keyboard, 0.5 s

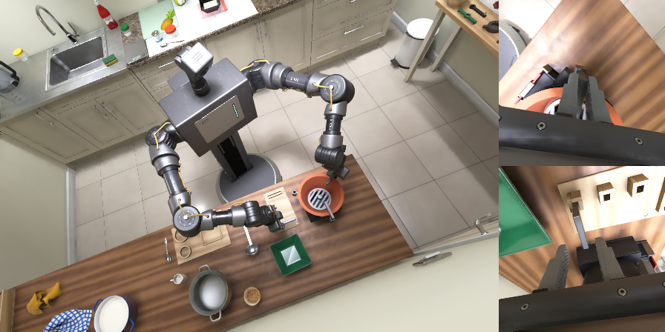R -71 1208 269, 32 94 11, -33 0 94, 36. L 202 1156 472, 16 97 18, 75 0 -66, 11. Base. Camera 1348, -16 89 42, 98 18 0

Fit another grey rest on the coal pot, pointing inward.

L> f22 x11
